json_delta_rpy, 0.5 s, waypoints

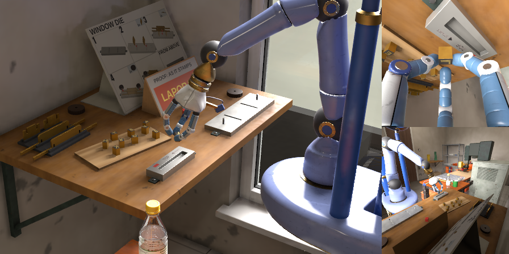R 407 276 84, 27 33 -90, -38 90 22, 15, tips 0 -17 147, 15 9 147, -9 6 144. Base. Camera -629 1480 911, 56 -69 -45, -77 -64 2

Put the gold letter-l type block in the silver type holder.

{"arm": {"position": {"x": -21.5, "y": -2.5, "z": -6.5}, "rotation": {"roll": -0.1, "pitch": 0.0, "yaw": 37.1}, "grip": 0.00, "thumb": {"thumb_x": 0.0, "thumb_y": 5.2, "thumb_z": -2.0}, "index": {"index_x": -4.3, "index_y": -6.3, "index_z": -2.6}, "middle": {"middle_x": 0.5, "middle_y": -0.5, "middle_z": -0.3}}, "base": {"forward": -0.1, "left": -0.1, "turn_left": 0.0}}
